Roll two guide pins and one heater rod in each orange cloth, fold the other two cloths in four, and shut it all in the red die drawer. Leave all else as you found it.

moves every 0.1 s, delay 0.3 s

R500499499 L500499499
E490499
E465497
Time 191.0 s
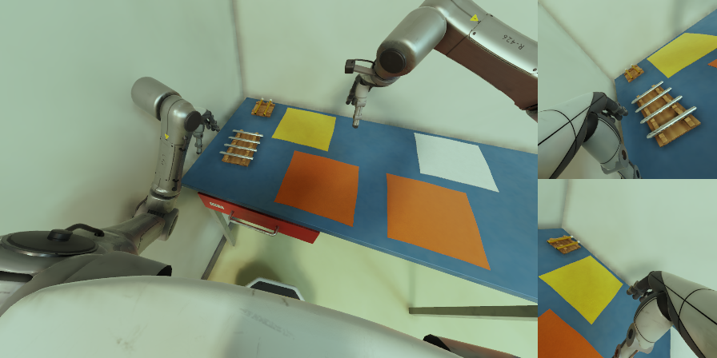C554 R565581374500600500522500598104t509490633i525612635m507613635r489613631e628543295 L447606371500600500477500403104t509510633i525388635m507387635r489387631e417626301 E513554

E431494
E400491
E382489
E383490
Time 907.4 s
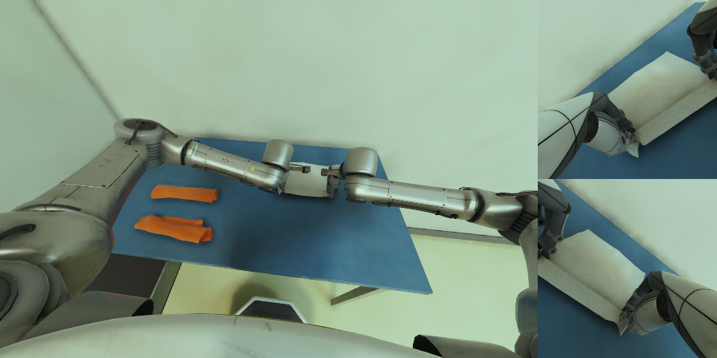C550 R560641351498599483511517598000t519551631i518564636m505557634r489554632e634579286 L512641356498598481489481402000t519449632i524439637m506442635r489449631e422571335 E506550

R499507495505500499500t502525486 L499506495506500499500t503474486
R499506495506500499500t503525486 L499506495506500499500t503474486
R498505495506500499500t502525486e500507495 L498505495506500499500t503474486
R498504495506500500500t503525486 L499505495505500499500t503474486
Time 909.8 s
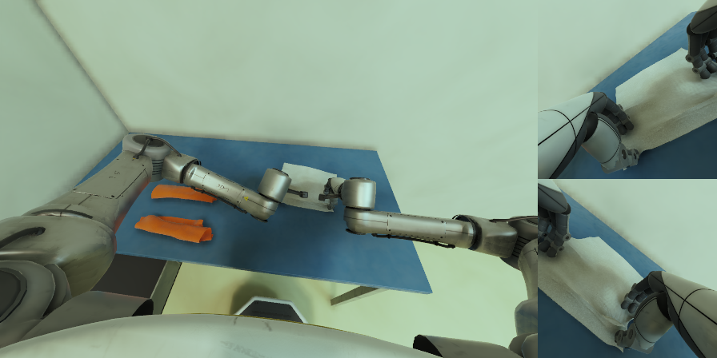C550 R559647345500600500511500599037t514521634i525573635m507575635r489574632e635588279 L512648350500600498489498401033t514475634i525426635m506425635r488426631e421580332 E506550

R500496500t502522492i499489497r500498500 L499495499t501482494r500504500
R499490499t499508497i500495499m500497499r500498500 L499490499t500493498i500505499m500503500
R499486500t498501500i500497500m500500501r500499500 L500487500t498503502i500498501m500500501r501500500
R499486501t497490504i500503501m500504502r500502500 L500487501t497512504i501493502m500498501r500497500e501489504
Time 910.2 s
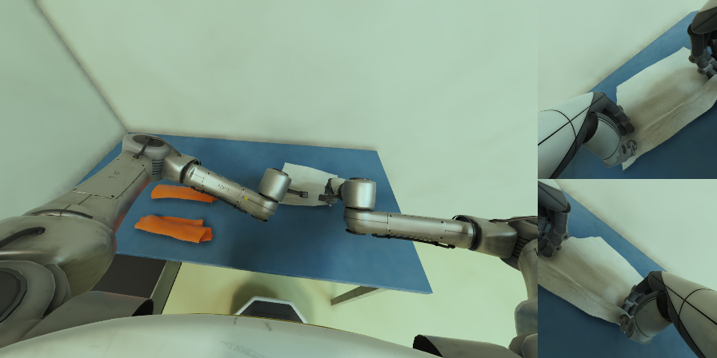C550 R559647345500600500511500599001t519548628i524563632m507567632r489569631e635588278 L511647350500600498489498401004t518454629i524438633m506430633r488431631e421579332 E506550

R500486504t496482506i501509502m500506503r500505500 L500486504t497516504i501490502m500497501r500495500
R500486508i501508502m500504502r500503500 L500486507t498512503i501493502m500498501r500497500
R500485512i501506502r500502500e499487510 L501485511t499507502i500496501
R501485514 L501486514
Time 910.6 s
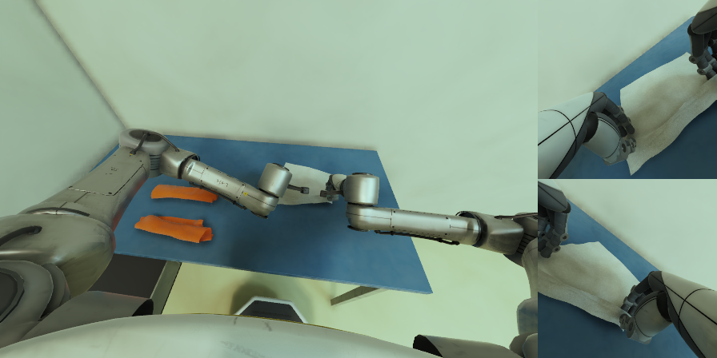C550 R559642346500600500511500599006t518544630i524564633m507568634r489569632e636586279 L512643351500600498489498401012t517460632i524434634m506430634r489430631e421577333 E506550

R501490509 L500490509
R499496502 L499495503t500501500
R499498499
hold
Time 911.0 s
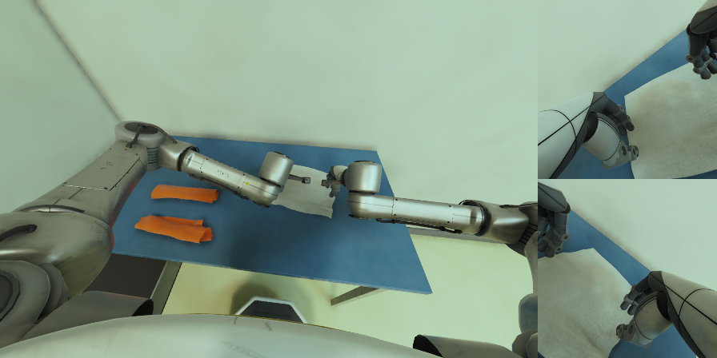C550 R560637351500600500512500599025t515530634i525572636m507571635r489572632e635581282 L512637356500600498489498401025t515470634i525429635m506428635r489428631e421572335 E506550

hold
R503501503500505500500t500501500i500499500m500499500r500499500 L505502516500506500500t500499500m500501500r500501500
R506503506500510500500 L509504531500511500500t500496499i500501500
R506505506500511500500i500499500 L507505530500511500500t501488497i500506499m500503499e502494502
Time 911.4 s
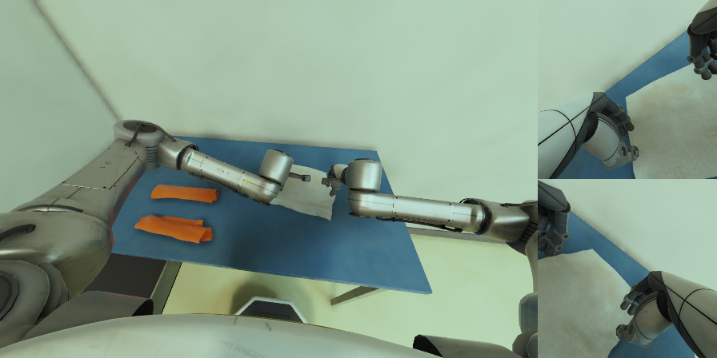C550 R560637351500600500511500599026t515530634i525572636m507571635r489572632e635581283 L512637356500600498489498401026t515471634i525429635m506428635r489428631e421571335 E506550

R504506504500509500500 L503506519500509499500t500499500i501500500m500501500e500496501
R502507501500507500500 L501507510501507499500t500493498i500504499m500502499
R501508500500505499500 L500507505501505499500t499506502i500498501m500499501
R500509500501504499500 L500509503500504500500
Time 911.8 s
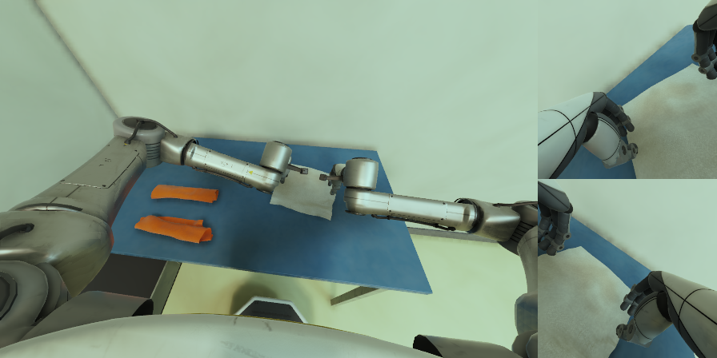C550 R562638353500600500524500597024t515531634i525571636m507571635r489571632e634583283 L515639367499600498476498403017t516464633i525432635m506430635r489429631e422570335 E506550

R500510500501504500500 L500510502500503500500
L499507501500502500500
hold
R499499499
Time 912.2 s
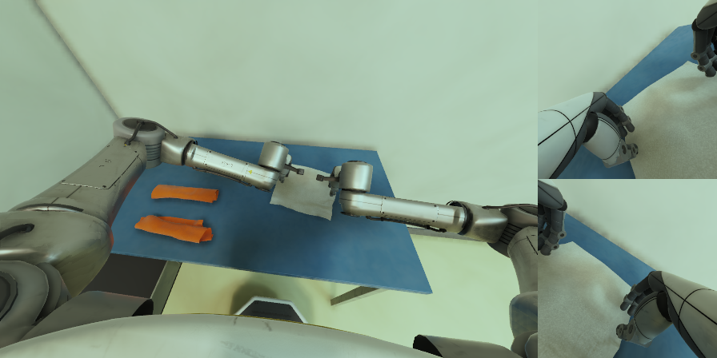C550 R563642354500600500531500595024t515531634i525571636m507570635r489571632e632586284 L516643370499600498469498405022t516468634i525430636m506430635r489429631e421570335 E506550

hold
R499500499
R499503498 L499503499501500499500
R498507497501500499500 L499507499502500499500
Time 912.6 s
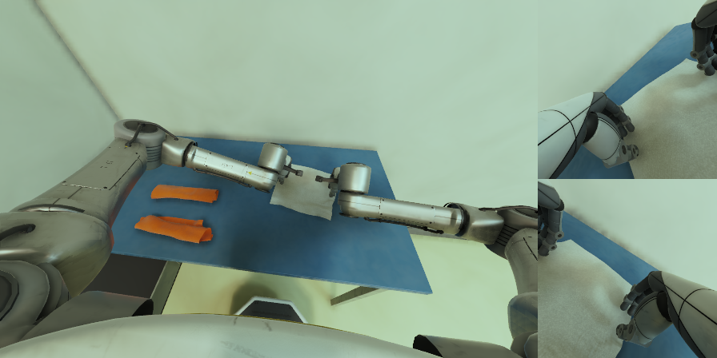C550 R563644354500600500533500595024t515531634i525571636m507570635r489571632e632587284 L516644370499600498468498405023t515469634i525430636m506429636r489429631e421571335 E506550

R498508497 L499508499
R499506499 L499506499
R500504500501500500500 L499505499
R499503499 L499504499
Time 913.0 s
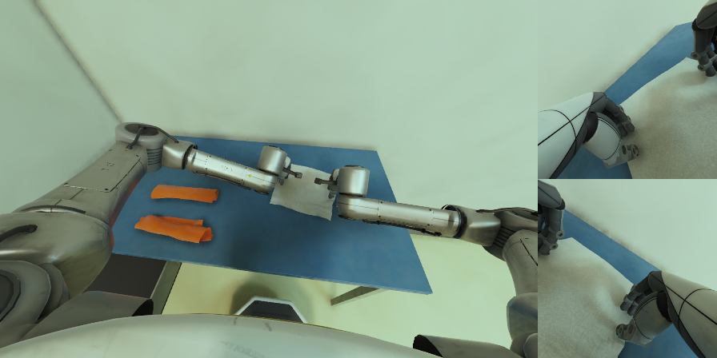C550 R563646354501600501532499595024t515531634i525571636m507570635r489571632e631589283 L516646370500600499468500405023t515469634i525430636m506429636r489429631e421573334 E506550

hold
R499502499
hold
hold
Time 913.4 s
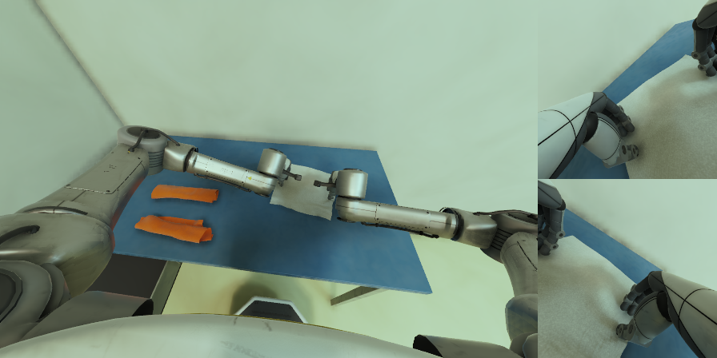C550 R563647354501600502533498595023t515532634i525571636m507570635r489571632e631590283 L516648370500600500468500405023t515469634i525430636m506430635r489429631e421575334 E506550

Ri500498500r500497500 Lt500497500i500502500m500501500r500503500
Rt501509497i499493498m500497499r500494500 Lt501492498i500505499m500502499r500507500
Rt502519494i499488496m500495498 Lt501486497i499508498m500504499
Rt502524492i498487496m500493498r500496500 Lt501488497m500504499r500505500
Rt501516494 L500501499t500495499i500503499m500502500
Rt499508498i499496499r500498500 Lt499501500r500502500
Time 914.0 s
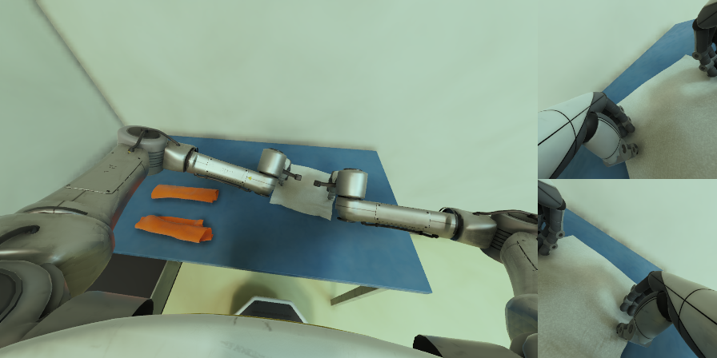C550 R563648354501600502532498595011t517539632i524564634m507568634r489566632e631590283 L516648370500600500468500405013t517462633i525435635m506432635r489434631e421575334 E506550

Rt499502500i500497499r500498500 Lt499503501i500499501
Rt499500501i500497500m500500501r500497500 Lt499503501i500498501
Rt498498501i500498500r500497500 Lt499503501
Rt499499501i500497500 Lt499505502i501498501m500499501r500497500
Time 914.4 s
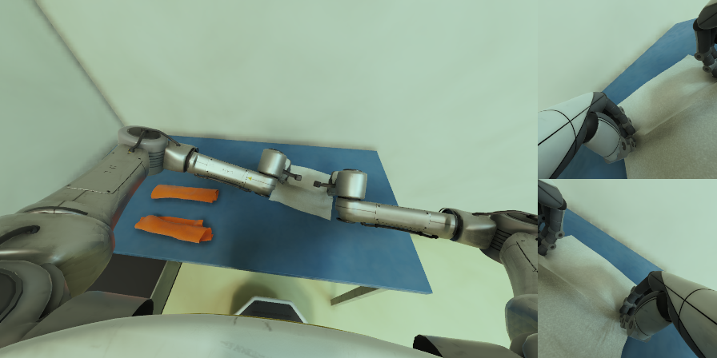C550 R563648354501600502532498595000t519548630i524561634m507563633r489564632e631591283 L516648370500600500468500405005t517458632i524438634m506434634r489437631e421575334 E506550

Rt499502500i500497499m500499500r500498500 Lt499501501r500499500
Rt499501500 Lt500492498i500503499m500501500r500501500
Rt499499501i500499500m500500501r500498500 Lt501483494i499509497m500504499r500503500
Rt499501500i500498500m500499501 L499501499t502481492i498510496m500506498r500503500
